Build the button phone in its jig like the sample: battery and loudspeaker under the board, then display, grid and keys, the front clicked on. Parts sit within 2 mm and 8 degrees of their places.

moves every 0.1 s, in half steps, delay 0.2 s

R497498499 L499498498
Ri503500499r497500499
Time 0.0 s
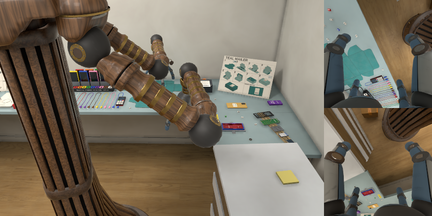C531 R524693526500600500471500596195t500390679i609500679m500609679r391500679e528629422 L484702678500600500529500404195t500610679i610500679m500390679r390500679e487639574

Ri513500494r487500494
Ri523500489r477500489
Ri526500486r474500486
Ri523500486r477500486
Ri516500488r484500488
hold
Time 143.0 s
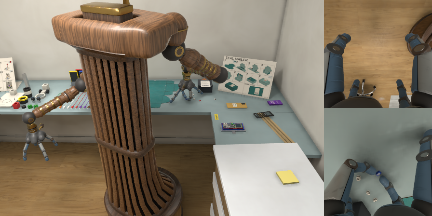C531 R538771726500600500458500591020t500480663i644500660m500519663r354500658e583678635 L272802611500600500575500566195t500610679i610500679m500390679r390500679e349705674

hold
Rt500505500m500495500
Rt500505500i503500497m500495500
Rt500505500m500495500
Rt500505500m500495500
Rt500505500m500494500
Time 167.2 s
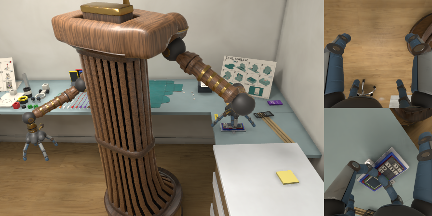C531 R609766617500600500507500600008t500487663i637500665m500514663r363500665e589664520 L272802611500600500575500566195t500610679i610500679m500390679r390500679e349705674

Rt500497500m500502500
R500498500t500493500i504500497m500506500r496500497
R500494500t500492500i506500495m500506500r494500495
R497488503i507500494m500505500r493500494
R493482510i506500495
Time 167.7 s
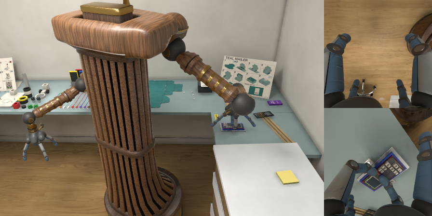C531 R609766617500600500507500600016t500482662i638500664m500518662r361500664e589664520 L272802611500600500575500566195t500610679i610500679m500390679r390500679e349705674

R482484534500502500500r496500497
R467492560500504500500i502500498
R456498585500506500500e525530568
R449498603500508500500
R445498609500508500500
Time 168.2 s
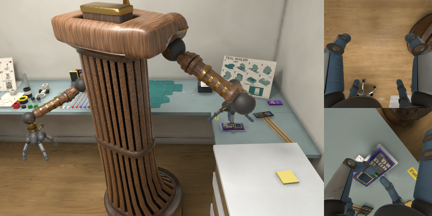C531 R605762624500600500508500600024t500478663i646500658m500521663r354500657e591666525 L272802611500600500575500566195t500610679i610500679m500390679r390500679e349705674

R441500611500510500500
R441500611500512500500
R443500610502514499500
R445500609502518499500
R442500608502518499500e493534610
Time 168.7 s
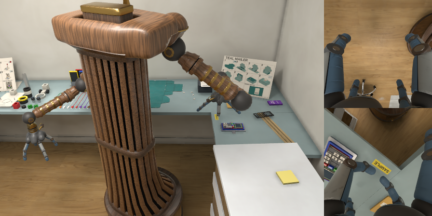C531 R589762657500600499519501598024t500478663i645500658m500521663r354500658e596678552 L272802611500600500575500566195t500610679i610500679m500390679r390500679e349705674

R442498608502518499500e490528611
R445498609502518499500e483524612
R444500607502514499500e479520612
R442500608502512499500e475512612
R444498607504512498500e472504610
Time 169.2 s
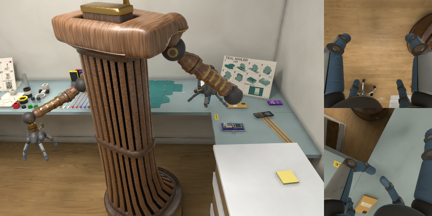C531 R573762688500600499536501593024t500478663i646500658m500521663r354500658e594687583 L272802611500600500575500566195t500610679i610500679m500390679r390500679e349705674

R444498607504510498500e471498609
R448502601503508501500e469494603
R455508592503506501500e467490593
R469518568
R483528540
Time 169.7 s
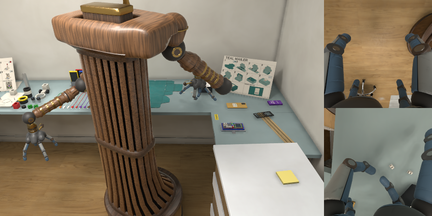C531 R558763717500600498545502589024t500478663i646500658m500521663r354500658e586688615 L272802611500600500575500566195t500610679i610500679m500390679r390500679e349705674

R495528518
R500524504504500498500
R503518497
R501510497
hold
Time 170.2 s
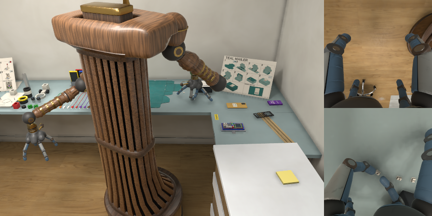C531 R554770725500600499546501589024t500478663i646500658m500521663r354500658e580688626 L272802611500600500575500566195t500610679i610500679m500390679r390500679e349705674

R502500499
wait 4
R501498497
R502498495
hold
hold
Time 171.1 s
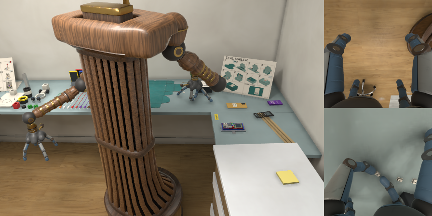C531 R554771725500600500546500589024t500478663i646500658m500521663r354500658e579689625 L272802611500600500575500566195t500610679i610500679m500390679r390500679e349705674

hold
Rt500504500m500496500
Rt500505500m500495500
hold
Rt500505500m500495500
Rt500505500m500495500
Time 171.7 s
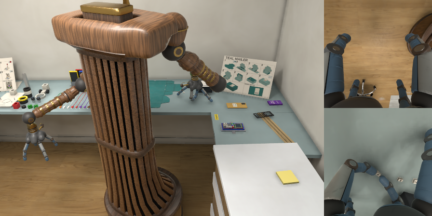C531 R554771725500600500546500589017t500482663i646500658m500518663r354500658e579689625 L272802611500600500575500566195t500610679i610500679m500390679r390500679e349705674

Rt500505500m500495500
Rt500505500m500495500
Rt500501499i499500501m500498498r501500501
Ri496500504r503500502
Ri495500504r504500503
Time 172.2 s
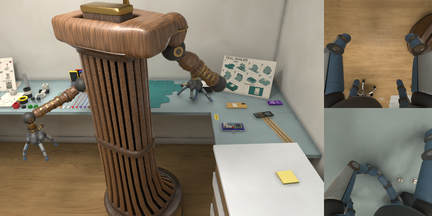C531 R554771725500600500546500589008t500487664i646500658m500514664r354500658e579689625 L272802611500600500575500566195t500610679i610500679m500390679r390500679e349705674

Ri493500505r503500503
Ri495500504r505500504
hold
R501496497i498500502
R501484497r503500502
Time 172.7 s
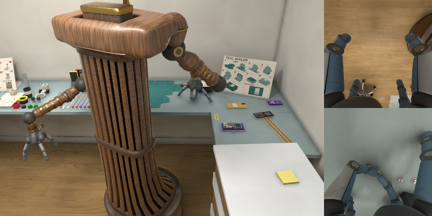C531 R554771725500600500546500589008t500486662i639500663m500514663r360500662e579689625 L272802611500600500575500566195t500610679i610500679m500390679r390500679e349705674

R502472490
R510462472e523494477
R520462450501498502500e530496454
R533476420501494502500e532506423
R539492395500492500500e528512400
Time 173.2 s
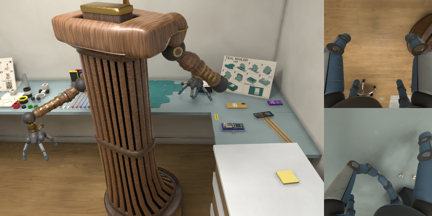C531 R555766723501600500546500589008t500486662i637500665m500514663r363500665e582688622 L272802611500600500575500566195t500610679i610500679m500390679r390500679e349705674

R544498385498490501500e528510390
R545498382498490501500e525504388
R546500381498488501500e525496387
R546500381498484501500e522486386
R546500381496482502500e520478386
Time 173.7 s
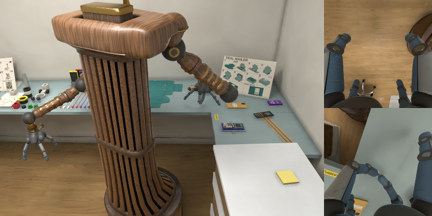C531 R567763693500600501538499593008t500486662i637500665m500514663r364500665e590690594 L272802611500600500575500566195t500610679i610500679m500390679r390500679e349705674

R546500380496480502500e517470388
R546500381497480499500e514462387
R546500381497482499500e510456389
R546502381496484502500e504452389
R546500381496486502500e498450390
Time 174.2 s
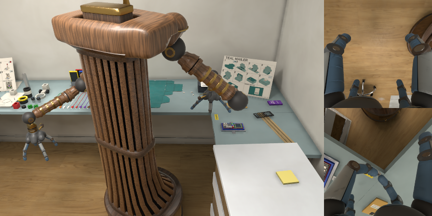C531 R579763661501600501521499598008t500486662i637500665m500514663r364500665e595684561 L272802611500600500575500566195t500610679i610500679m500390679r390500679e349705674

R546500381498488501500e490448391
R544500385498490501500e483448396
R540500393498494501500e480448408
R533500411498496501500
R523500442500496500500
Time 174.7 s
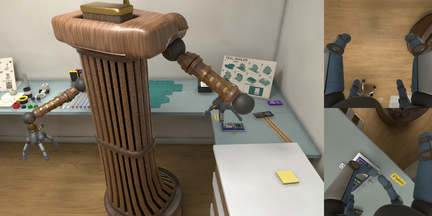C531 R591763629500600500509500600008t500486662i637500665m500514663r364500665e592670530 L272802611500600500575500566195t500610679i610500679m500390679r390500679e349705674

R512504468e507466482
R506510489498500501500e523468503
R502512499e520480511
R500510500e510492507
R500506500
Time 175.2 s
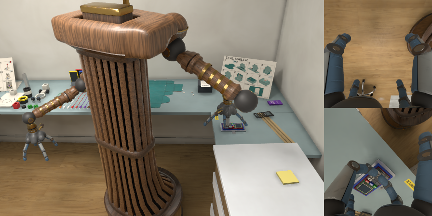C531 R596764618500600500507500600008t500486662i637500665m500514663r364500665e591660519 L272802611500600500575500566195t500610679i610500679m500390679r390500679e349705674

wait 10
R500500500
hold
hold
R498498501
hold
hold
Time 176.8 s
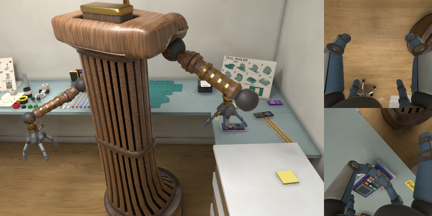C531 R596766618500600500507500600008t500486662i637500665m500514663r364500665e593659521 L272802611500600500575500566195t500610679i610500679m500390679r390500679e349705674

R500500500
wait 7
Rm500499500
R500500500t500499500m500499500
Rm500501500
Rt500498500m500502500
R500498500t500495500i502500498m500506500r497500498
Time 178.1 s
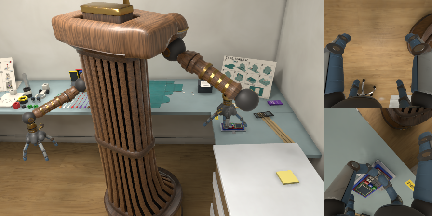C531 R596766618500600500507500600008t500486662i637500665m500513663r364500665e593659521 L272802611500600500575500566195t500610679i610500679m500390679r390500679e349705674

R500492500t500493500i506500496m500507500r494500496
R496482506i507500494m500506500r493500494
R491470519500498500500i506500495r494500495
R479450551500492500500i504500497
R464436581500486500500i503500498r495500496
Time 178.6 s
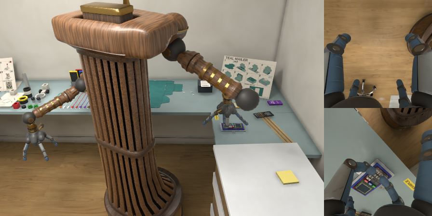C531 R595764618500600500507500600021t500479663i642500661m500520662r357500661e593659521 L272802611500600500575500566195t500610679i610500679m500390679r390500679e349705674

R452444606500480500500
R447462619500476500500
R445482624500470500500
R445494624500464500500
R444500623500458500500i501500499
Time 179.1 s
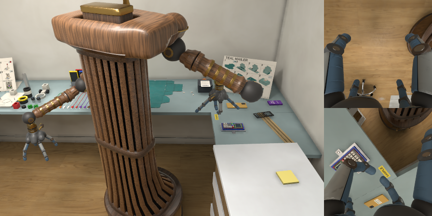C531 R585750641500600500492500600023t500478663i645500658m500521663r354500658e604659541 L272802611500600500575500566195t500610679i610500679m500390679r390500679e349705674

R444500621502452499500e519498644
R445500618503446501500e512490643
R445498620503442501500e502486643
R445498620503438501500
R447496619502438499500i502500498
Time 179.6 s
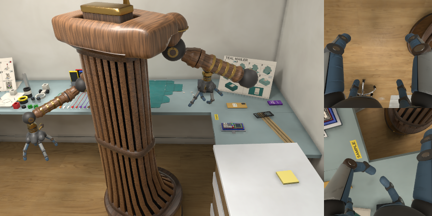C531 R569750679500600499447501585023t500478663i645500659m500521663r354500657e611661582 L272802611500600500575500566195t500610679i610500679m500390679r390500679e349705674

R447498619502440499500
R447498619503446501500e463482630
R447500619504452500500e453484623
R447502619504458500500e444488616
R448512621503464501500e430496614
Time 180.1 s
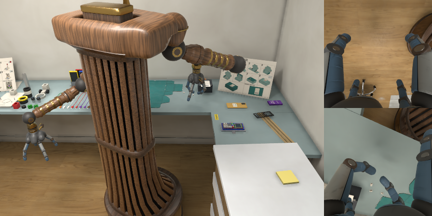C531 R554750713500600498410501544023t500478663i644500659m500521663r354500657e604656621 L272802611500600500575500566195t500610679i610500679m500390679r390500679e349705674

R452528619502470499500e418504608
R452546615504476498500e406514600
R456558604504482500500e399522588
R468558577504488500500e412522564
R484552548505494498500
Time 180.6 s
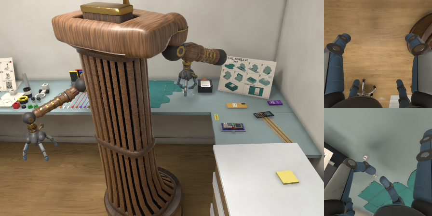C531 R540756743500600498401500516023t500478663i644500659m500521663r354500657e583656653 L272802611500600500575500566195t500610679i610500679m500390679r390500679e349705674

R497542523505498498500
R503532503
R507522497
R505512498
hold
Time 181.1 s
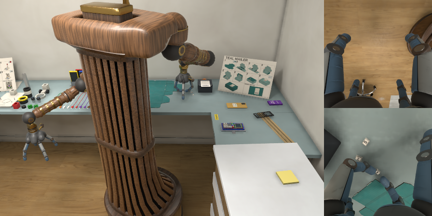C531 R535770755500600499400500510023t500478663i644500659m500521663r354500657e567661664 L272802611500600500575500566195t500610679i610500679m500390679r390500679e349705674

R501500497
hold
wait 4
R500498496
hold
R502498495
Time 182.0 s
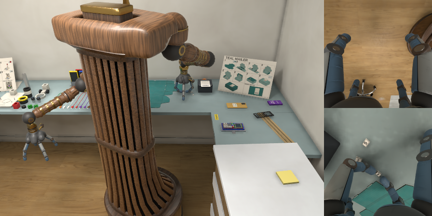C531 R535771755500600500401500510023t500478663i644500659m500521663r354500657e567662663 L272802611500600500575500566195t500610679i610500679m500390679r390500679e349705674

hold
R501498497
Rt500502500i502500498m500497500
Rt500505500m500495500
hold
Rt500505500m500495500
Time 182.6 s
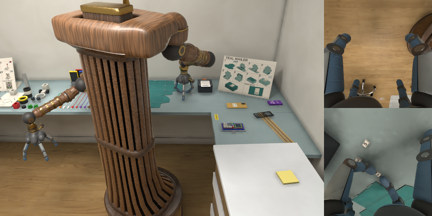C531 R535771755500600500401500510023t500479663i644500660m500521663r354500657e567662663 L272802611500600500575500566195t500610679i610500679m500390679r390500679e349705674

Rt500505500m500495500
Rt500505500m500495500
Rt500505500m500495500
Rt500500499m500499499
Rt500501498i501500499m500498497r503500502
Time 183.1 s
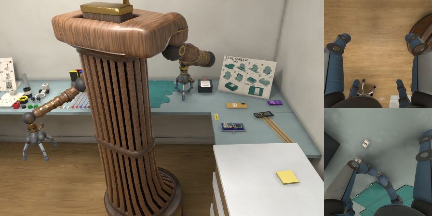C531 R535771755500600500401500510008t500486663i643500660m500514663r354500657e567662663 L272802611500600500575500566195t500610679i610500679m500390679r390500679e349705674

Ri499500500r504500504
Rt500502499i499500501m500497499r505500505
Rr506500505
Ri501500499r503500502
R501496497
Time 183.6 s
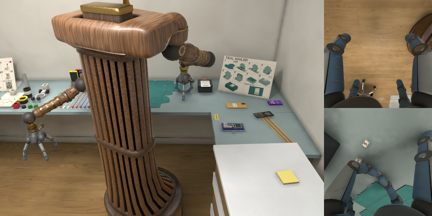C531 R535771755500600500401500510008t500486662i640500663m500514662r357500660e567662663 L272802611500600500575500566195t500610679i610500679m500390679r390500679e349705674

R501488497
R504474494i499500501
R512448477500502500500i497500502
R524424455500508500500e568466466
R540412426501512502500i500500499e593460442
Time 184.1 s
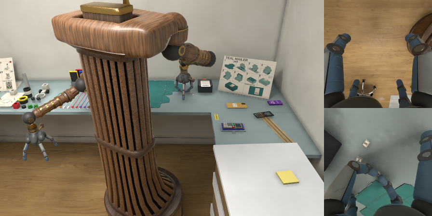C531 R535769755500600500400500510007t500486663i640500662m500513664r365500667e569661662 L272802611500600500575500566195t500610679i610500679m500390679r390500679e349705674

R551410401499518503500i499500500e603462420
R559428389498524501500e594474406
R560450387498528501500e579486402
R559474385496534502500e566500397
R559490385496540502500e558506392
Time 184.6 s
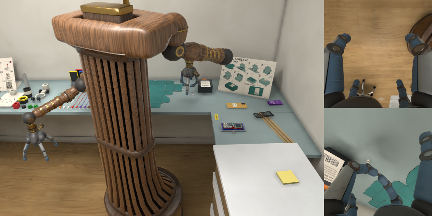C531 R546747734501600502403500524007t500486663i637500664m500513664r365500667e593652643 L272802611500600500575500566195t500610679i610500679m500390679r390500679e349705674

R559500385496546502500e549512387
R561500386498550501500e540514382
R561500384498556501500e531516377
R559500385498560501500e524514374
R559500385496560502500
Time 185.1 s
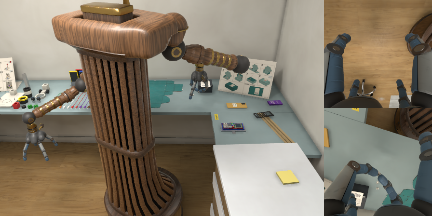C531 R562744704500600501420500559007t500486663i637500664m500513664r365500667e609654612 L272802611500600500575500566195t500610679i610500679m500390679r390500679e349705674

R561500384496560502500
R559500385498556501500
R558502387498550501500
R560502387497542499500e485496376
R560508387497538499500e479490378
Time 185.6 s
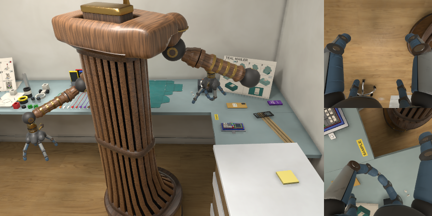C531 R578744672500600501464499593007t500486663i637500664m500513664r365500667e612658574 L272802611500600500575500566195t500610679i610500679m500390679r390500679e349705674

R558522387498532501500e469494380
R556538388498526501500e462498388
R555552395499522498500e459500402
R548558409499516498500
R533554435500510500500
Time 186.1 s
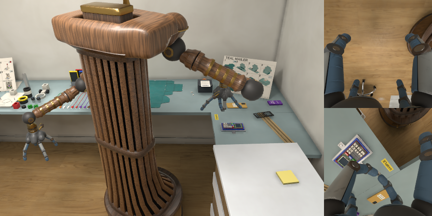C531 R594749642500600500497500600007t500486663i637500664m500513664r365500667e604658540 L272802611500600500575500566195t500610679i610500679m500390679r390500679e349705674

R519546463500506500500
R508536483
R503528497
R498520501
R500510500
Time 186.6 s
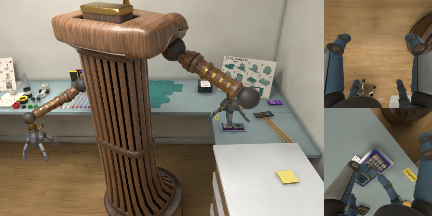C531 R603763626500600501506499600007t500486663i637500664m500513664r365500667e596660527 L272802611500600500575500566195t500610679i610500679m500390679r390500679e349705674

R500504500
hold
hold
hold
hold
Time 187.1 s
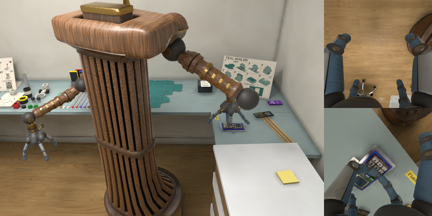C531 R602766626500600500506500600007t500486663i637500664m500513664r365500667e596662528 L272802611500600500575500566195t500610679i610500679m500390679r390500679e349705674

hold
hold
R499498498
hold
hold
R498500501
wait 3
R500498500
R500496500
R500498500
hold
hold
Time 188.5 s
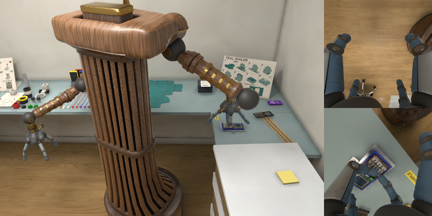C531 R602766626500600500506500600007t500486663i637500664m500513664r365500667e596662528 L272802611500600500575500566195t500610679i610500679m500390679r390500679e349705674

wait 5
Ri500500501m500497497
hold
hold
hold
Ri501500499
R500502500
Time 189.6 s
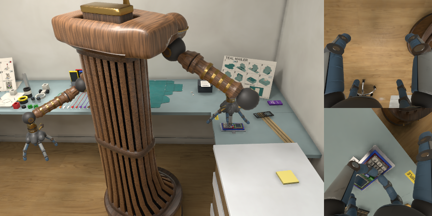C531 R602766627500600500506500600008t500486663i637500665m500513663r365500667e596662528 L272802611500600500575500566195t500610679i610500679m500390679r390500679e349705674

hold
Ri499500500
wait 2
Rt500501499m500499499r497500498
Rt500501500i501500500m500499500r499500500
Rt500499500m500501500
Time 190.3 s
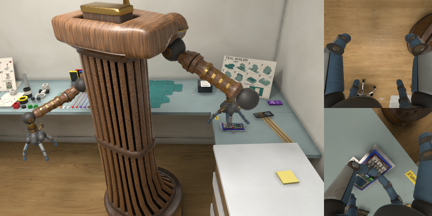C531 R602766627500600500506500600008t500486663i636500665m500513663r365500667e596662528 L272802611500600500575500566195t500610679i610500679m500390679r390500679e349705674

Rt500498500i501500500m500502500
R498496501t500497500m500503500r502500501
R498492501t500493500i503500497m500507500r495500496
R496484506i505500495m500507500r492500494
R492476517t500495500i507500494r490500492
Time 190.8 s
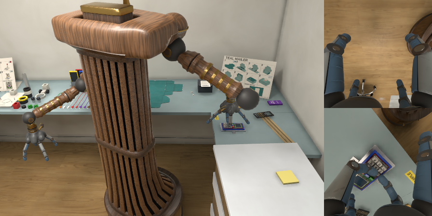C531 R602766627500600500506500600011t500485663i638500664m500515663r365500667e596662528 L272802611500600500575500566195t500610679i610500679m500390679r390500679e349705674

R482478545r493500494
R469482575500502500500i504500497
R458490599r496500496
R453498612500502500500
R451500617500504500500e519534618
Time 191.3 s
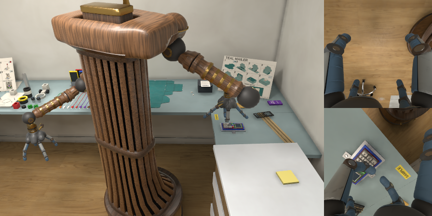C531 R598761636500600500507500600024t500478663i645500658m500522663r358500661e599664536 L272802611500600500575500566195t500610679i610500679m500390679r390500679e349705674

R451500617500506500500r495500496
R450500616500506500500
R450498616502504499500
R450498616502506499500r499500499e493522619
R450498616502506499500e487516619
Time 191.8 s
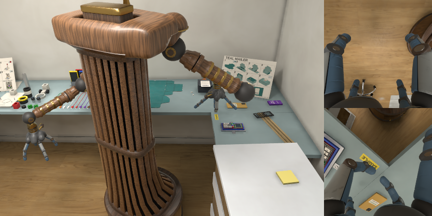C531 R585761668499600499511501599024t500478663i646500658m500522663r355500659e603673568 L272802611500600500575500566195t500610679i610500679m500390679r390500679e349705674

R452498615502506499500e480512618
R452498615504506498500e475506618
R452498615504506498500e470502616
R452498615504504498500e464498616
R452498615502504499500e457492617
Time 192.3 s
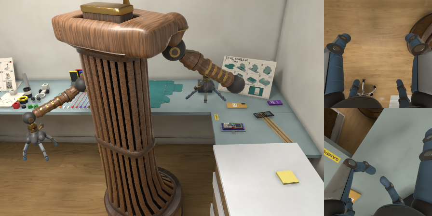C531 R572761701500600499517501598024t500478663i646500658m500522663r354500657e599677602 L272802611500600500575500566195t500610679i610500679m500390679r390500679e349705674

R452500615e452486615
R456508609504502500500e447486604
R463516595504502500500e445488589
R475526568504502498500e452494565
R487534541e465502539
